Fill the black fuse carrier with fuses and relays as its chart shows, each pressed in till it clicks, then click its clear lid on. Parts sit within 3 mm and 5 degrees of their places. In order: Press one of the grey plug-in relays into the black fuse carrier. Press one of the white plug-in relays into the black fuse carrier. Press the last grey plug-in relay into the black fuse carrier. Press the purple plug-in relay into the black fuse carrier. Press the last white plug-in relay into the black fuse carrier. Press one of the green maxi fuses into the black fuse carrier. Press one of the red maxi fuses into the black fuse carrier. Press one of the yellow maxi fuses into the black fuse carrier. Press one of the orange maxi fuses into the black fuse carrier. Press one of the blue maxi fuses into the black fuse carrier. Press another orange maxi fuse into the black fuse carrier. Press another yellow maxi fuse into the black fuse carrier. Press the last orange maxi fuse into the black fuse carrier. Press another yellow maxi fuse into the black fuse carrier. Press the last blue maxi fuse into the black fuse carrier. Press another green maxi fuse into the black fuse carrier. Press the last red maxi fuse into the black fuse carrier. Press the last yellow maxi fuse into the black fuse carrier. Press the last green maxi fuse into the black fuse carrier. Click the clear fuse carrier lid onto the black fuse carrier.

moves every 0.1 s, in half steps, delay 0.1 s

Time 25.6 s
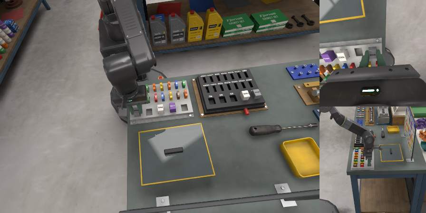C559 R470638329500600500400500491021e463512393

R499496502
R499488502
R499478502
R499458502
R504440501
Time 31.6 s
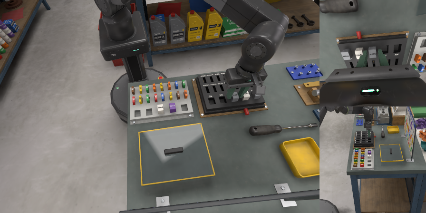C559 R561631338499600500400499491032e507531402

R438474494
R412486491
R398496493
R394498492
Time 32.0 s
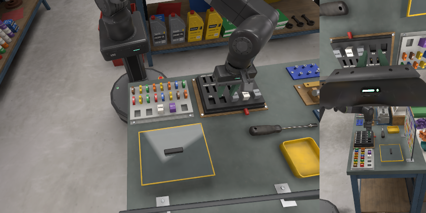C559 R545627336500600500400500491032e497522402

R392498491
R392498491500500500500
R397498492
R401502493
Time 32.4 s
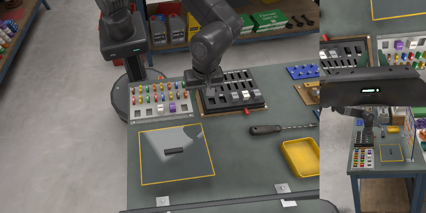C559 R522627334500600500400500491032e485515402

R415508494
R434516496
R457522496
R478520498
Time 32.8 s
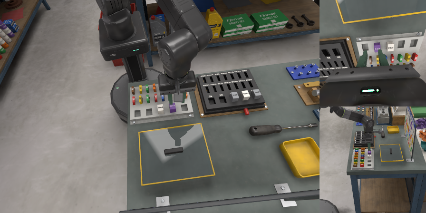C559 R505630332500600500400500491032e479513399

R492514501
hold
hold
hold
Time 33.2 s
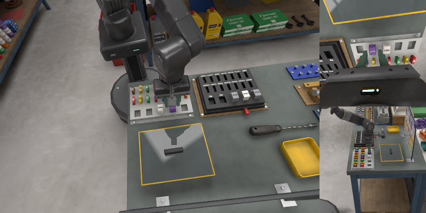C559 R504632332500600500400500491032e479514399

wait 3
R502498501
hold
R499500502
hold
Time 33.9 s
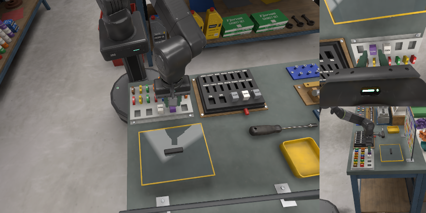C559 R504632332500600500400500491032e479514399

hold
R499508502
R499520502
R499522502
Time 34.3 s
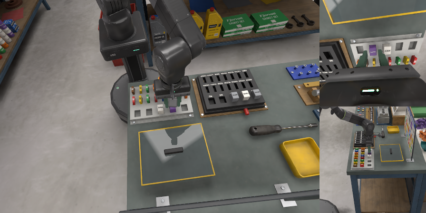C559 R504635332500600500400500491032e480515398

R497518500
R496512502
hold
R499500502
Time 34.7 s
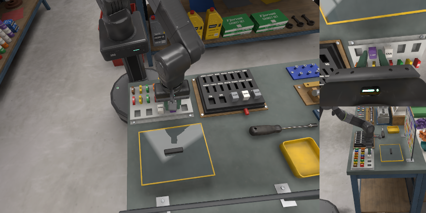C559 R504638332500600500400500491032e480516396

R499500502500500500468
hold
R499498502
hold
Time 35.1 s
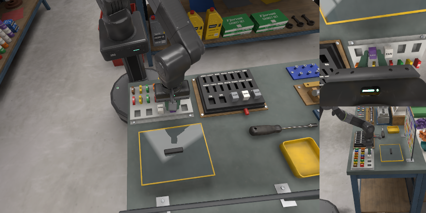C559 R504638332500600500400500491021e481516396

R499496502
R499488502
R499474502
R499454502
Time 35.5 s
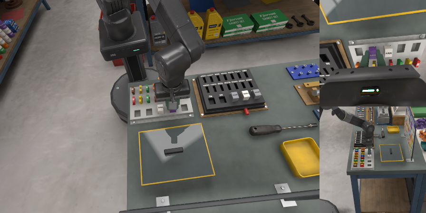C559 R504635332500600500400500491021e480515397

R503436502
R530432504
R561440507
R587462510
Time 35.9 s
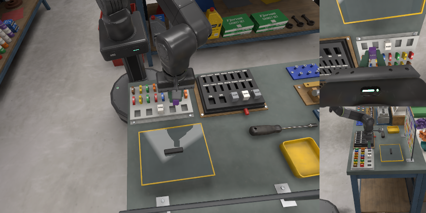C559 R511622333500600500400500491021e480511403

R601484511
R605498512
R602500513
R598502512
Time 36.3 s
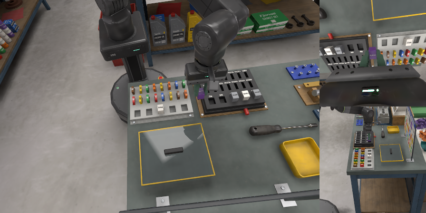C559 R534620335499600500400499491021e491517404

R589506510
R568518508
R545530505
R520528503
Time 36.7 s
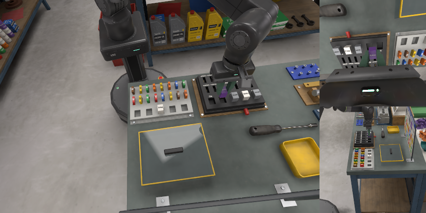C559 R550625337499600500400499491021e500525403

R503518502
R496508502
R497502500
hold
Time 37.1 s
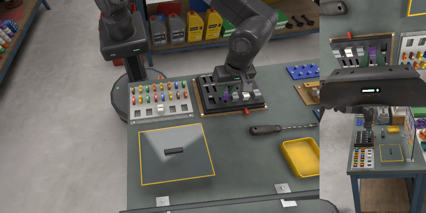C559 R551627337500600500400500491021e501526402

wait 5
R496496502
hold
hold
hold
